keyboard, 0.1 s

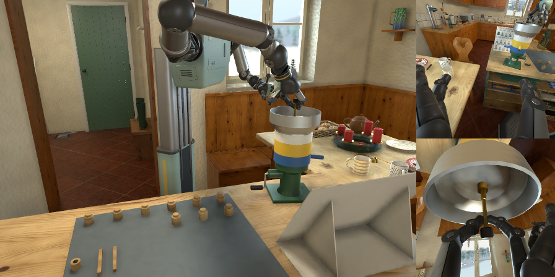R 320 237 1089, 45 79 43, -65 -4 76, 2, tips 0 -11 144, 23 100 130, 0 9 146, -23 94 136. L 379 315 1683, 39 27 -88, -92 -1 -40, 126, tips 0 74 145, 23 -103 129, 0 -73 147, -23 -102 129. Base. Camera 607, -1 31 95, 100 2 0

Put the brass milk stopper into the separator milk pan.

R> f2 x2
